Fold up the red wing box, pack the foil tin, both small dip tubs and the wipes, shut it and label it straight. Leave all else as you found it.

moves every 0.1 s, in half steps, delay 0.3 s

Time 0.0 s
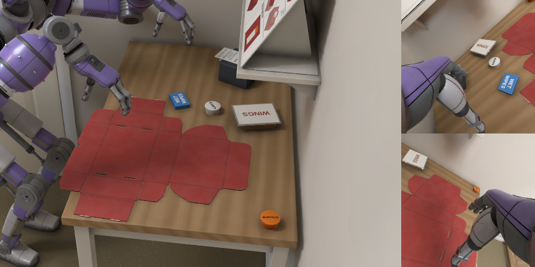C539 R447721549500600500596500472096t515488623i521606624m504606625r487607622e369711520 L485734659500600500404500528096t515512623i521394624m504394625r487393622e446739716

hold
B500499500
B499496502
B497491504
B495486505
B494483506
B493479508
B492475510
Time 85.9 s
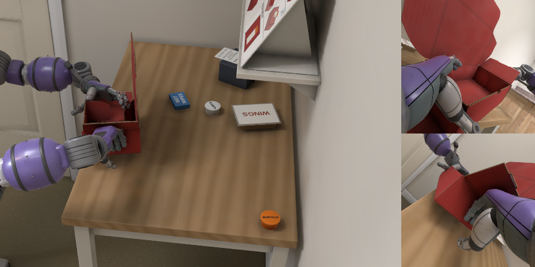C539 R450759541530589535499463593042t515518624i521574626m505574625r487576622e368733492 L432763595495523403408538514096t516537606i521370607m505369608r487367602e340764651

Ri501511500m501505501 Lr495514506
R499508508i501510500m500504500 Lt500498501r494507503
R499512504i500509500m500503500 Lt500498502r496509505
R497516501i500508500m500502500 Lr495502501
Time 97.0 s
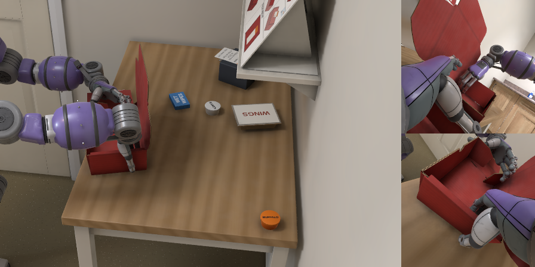C539 R461774549517598487477517596036t515524624i521577626m504574625r487569622e390717519 L434762592480523405411536527096t515536606i521370607m504369608r479372606e350762651

R500508494t500503500r500499500 Lr497500500
Rt500503500m500501500r499500500 Lr498500500
Rt500503500 Lr498500500
R501506496 Lr496500500
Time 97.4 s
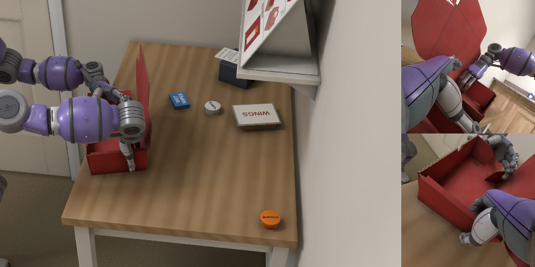C539 R461774549513598484477519596033t515529624i521577625m504576625r488571622e393713525 L434762591480523405410535527096t515536606i521370607m504369608r482370605e350762651

R501504496t499502500i500499500 Lr497501500
Rt499503500 Lr498501500
R501504496i500499500
Rt500503500m500500501r501499500 Lr499501501
Rt500503500 Lr499501501
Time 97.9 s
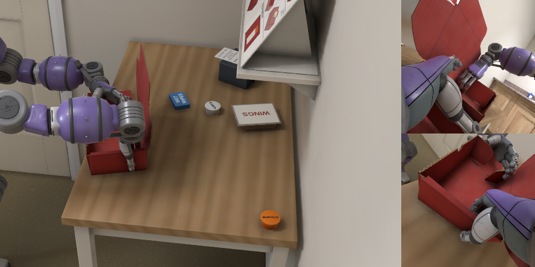C539 R461773549513598483477519595030t515532624i521578626m504577625r487572622e393713524 L434762591480522405410535527096t515536606i521370607m504369608r483369604e350762651

Lr500501501
Rt501505498i500495499m500497499
Rt502519492i500487498m500493498r500497499
Rt504531485i499479496m501489497r500495499 Lr498501501
R500500500t504532483i499478495m501489497r500494499
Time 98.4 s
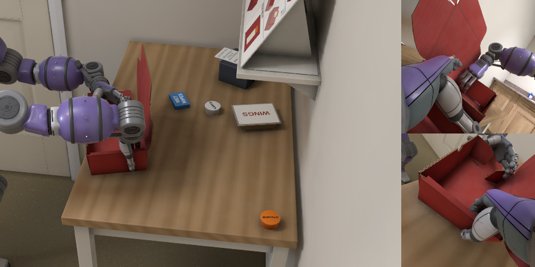C539 R461773548513598483477519595027t515536625i521578626m504577626r488573622e393713524 L434763592480522405410534527096t515536606i521370607m504369608r487369604e350762651

Rt505531483m500490497r500494499
R500496504t505529484i500481494r500494499
hold
Lr498501502
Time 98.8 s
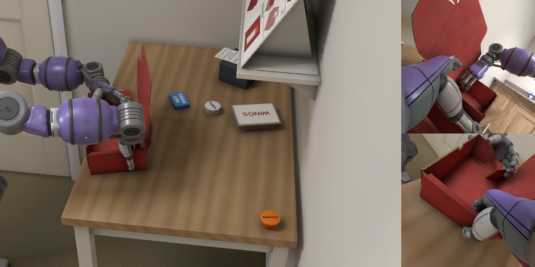C539 R461774547513598483478520595014t515542622i521572625m504571624r488569621e393713524 L434763591480522405410534527096t515536606i521370607m504369608r488369604e350762651

Rt504528485i499482495r500497499
R502496507 Lr497502502
hold
R502496507r501496499
hold
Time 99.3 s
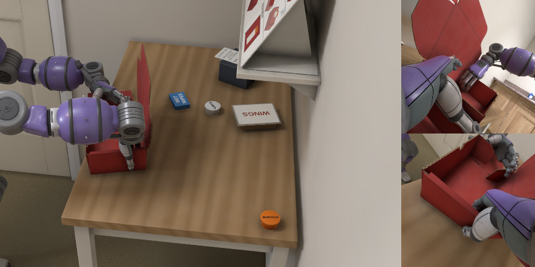C539 R461773547513598483478520595013t515543622i521571625m504570624r487568621e393713523 L434763592480522405410534527096t515536606i521370607m504369608r488368604e350762651

Lr497502501
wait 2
R500498504505500498500
R500498504508500497500r500495499
R500498504508498495500 Lr496502501
R500498504508498495500
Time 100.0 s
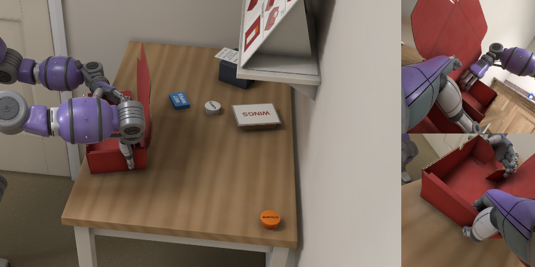C539 R461773547513598483478520595013t515543622i521571625m504570624r488568621e393713524 L434763592480522405410534527096t515536606i521370607m504369608r488369604e350762651

R500498506508500495500
R500498506508500495500t505526486r500496499 L501506498r496501501
R500500504508498495500
R500498504508498495500
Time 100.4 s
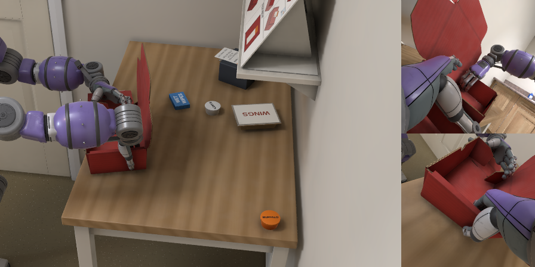C539 R461773547516598488477516596012t515543622i521571625m504570624r487568621e391715520 L434763592480522405410534527096t515536606i521370607m504369608r488370604e350762651

R500498506508500495500 Lr497501501
R500498506508500495500
R500498506510498495500 Lr497500502
R500498506510498495500
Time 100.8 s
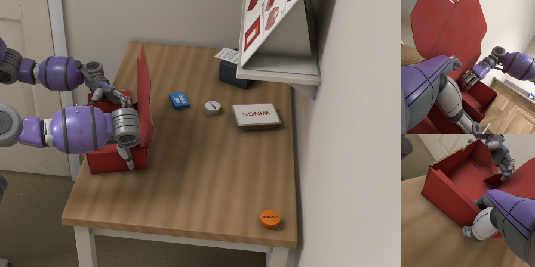C539 R461773547520598493477512597012t515543622i521571625m504570624r487568621e390718517 L434763592480522405410534527096t515536606i521370607m504369608r487370604e350762651

R500498504508500495500r501497499
R500498504508500495500
Rt504527486i500481494m501492498r501493498
hold
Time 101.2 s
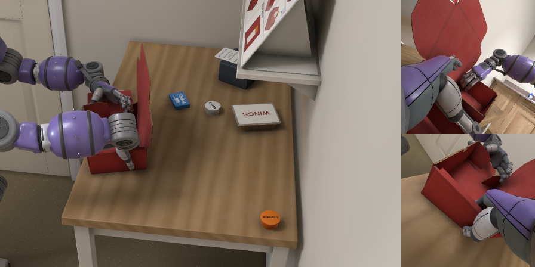C539 R461774547522597498477507597012t515543622i521570625m504570624r487568621e388720515 L434763592480522405410534527096t515536606i521370607m504369608r487368604e350762651

Lr497503501
Rm500493498r500494498
Lr497503501
hold
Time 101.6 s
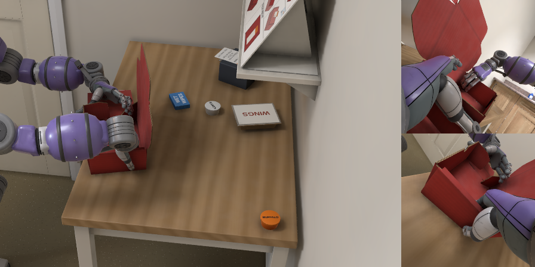C539 R461774547524597500477506597010t515544622i522569625m504569624r488567621e387721513 L434763592480522405410534527096t515536606i521370607m504369608r487369604e350762651

hold
R500498504508498497500
R500498504514496492500
R499498502516494491500 Lt499500500r497501501
R499496502515494493500
R499496502515496493500t505525487m500493497
R499498502517494494500 Lr497500501
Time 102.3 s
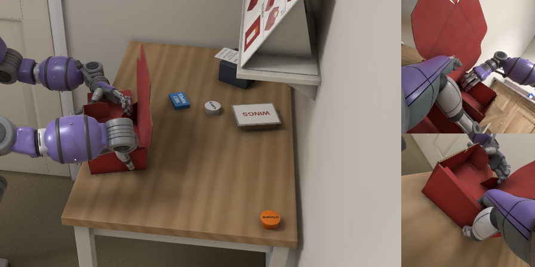C539 R461774547526596504476502597010t515544622i522569625m504569625r488567621e386722512 L434763592480522405410534527096t515536606i521370607m504369608r487370604e350762651

R501498503517494494500
R501498503515496493500
R499498502516496491500
R499498502516494491500 Lr497502502
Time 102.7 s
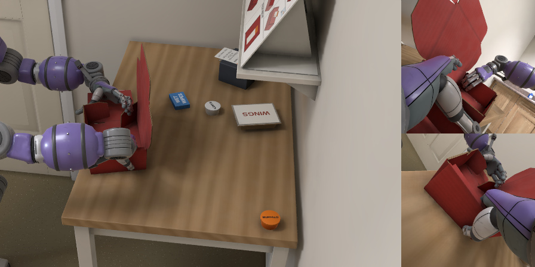C539 R461774547530594515472493596010t515545622i522569625m504569624r488567621e385724511 L434763592480522405410534527096t515537606i521370607m504369608r487369604e350762651

R501498503510496495500
Rt503524488
hold
hold
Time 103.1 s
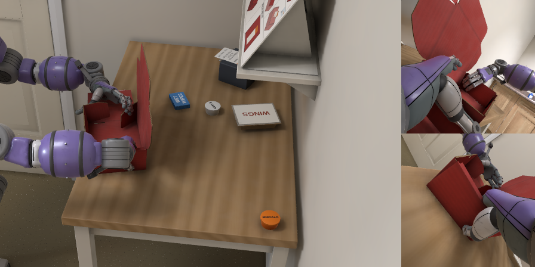C539 R461774547534591526469485594009t516545622i522569625m504568624r488567621e384725511 L434763592480522405410534527096t515537606i521370607m504369608r487368604e350762651

Lt500499500r497502501
hold
Lr497502501
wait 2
R500494506493498497500 Lt500498502
R498494510481498495500t502523488e491502484
R498494510477500493500
R498494510479500494500 Lt499499501
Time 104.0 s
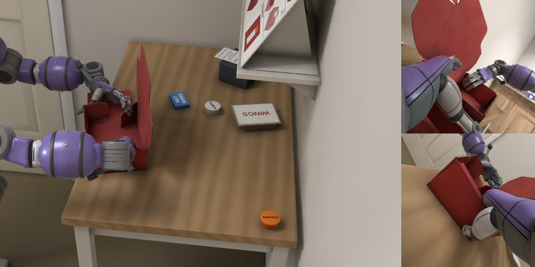C539 R461774547534590526468485594009t516545622i522569625m504568624r488567621e385725511 L434763592480522405410534527096t515537605i521370607m504369608r487370604e350762651

R499496508487498495500r500497499
Rr500499499
Lt499499501
Rt501525487i499481494m500494498r501495498
